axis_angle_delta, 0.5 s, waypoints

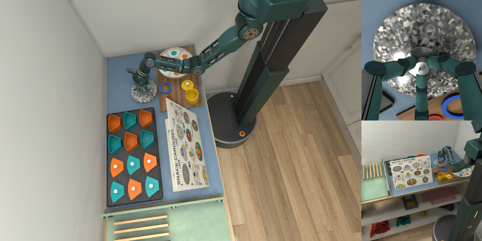R 642 -18 38, 10 1 -100, -93 -35 -10, 18, tips 0 -18 152, 16 9 152, -14 8 151. Base. Camera 435 668 1117, 1 -37 -93, -99 14 -6

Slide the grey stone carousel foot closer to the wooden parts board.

position: 0.0 0.4 0.2; rotation: 0.84 0.18 0.52 0.4; gripper: 3.1; thumb: 0.0 -0.8 0.0; index: 0.7 0.4 0.0; middle: -0.7 0.5 0.0
base: 0.0 0.0 0.0
